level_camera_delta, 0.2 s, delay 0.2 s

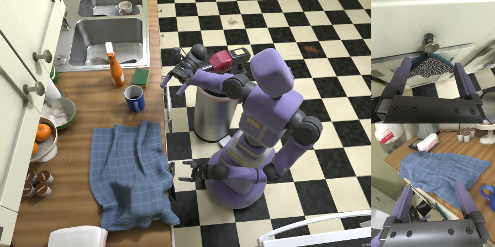R -37 742 591, -58 25 -78, -76 17 62, 68. L 14 1104 412, -88 44 20, 22 1 98, 68. Camera 1155, 2 86 51, 100 -2 0

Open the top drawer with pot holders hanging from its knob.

R499500500 L464513505501500500479
